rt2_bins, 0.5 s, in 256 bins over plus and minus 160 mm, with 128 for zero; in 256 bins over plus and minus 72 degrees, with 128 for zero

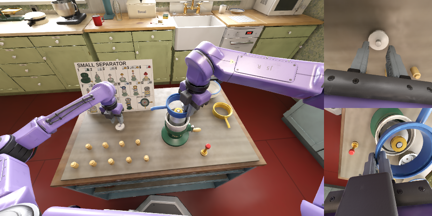R 438 -78 262, 3 2 -100, 79 61 3, 10. L 503 267 77, 0 1 -100, -11 -99 -1, 36. Base. Camera 128 5 642, 65 4 -76, 6 -100 0

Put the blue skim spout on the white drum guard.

0 129 128 81 128 129 127 255 128 128 128 128 128 128 158 128 128 128
